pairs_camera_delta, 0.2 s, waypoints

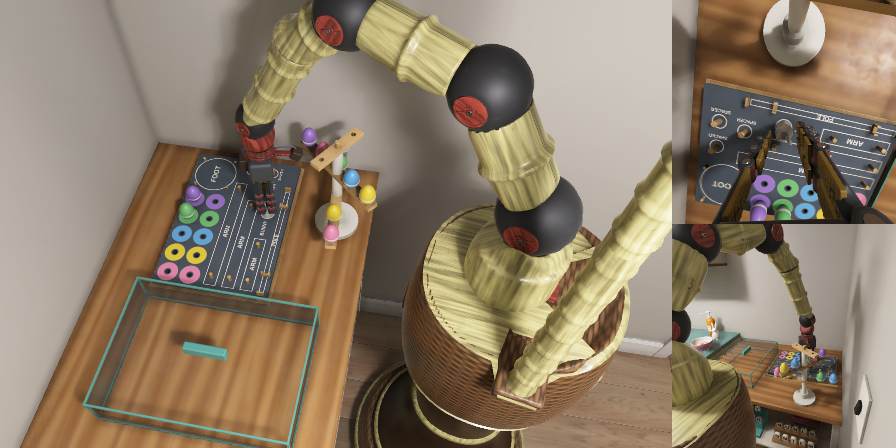R -170 -61 1430, -2 56 83, 10 83 -55, 40. Base. Camera 1236, 1 -56 -83

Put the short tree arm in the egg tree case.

position x=+10 y=-26 z=-38 rotation rx=-0.6 ry=+0.3 rz=-0.4 | base forward=+0 left=+0 turn_left=+0.0
